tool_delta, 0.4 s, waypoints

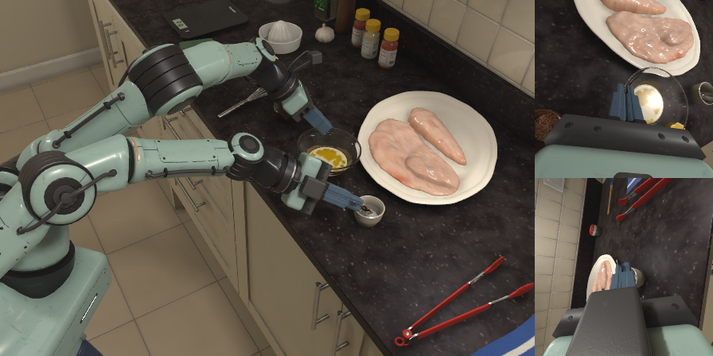R 155 712 655, 90 44 -7, -40 72 -56, 1. L 123 751 922, 66 75 -5, 11 -16 -98, 5. Camera 1722, 0 70 71, 100 0 0

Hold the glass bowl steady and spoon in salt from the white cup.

R491511506498501500499 L500500500500500501495
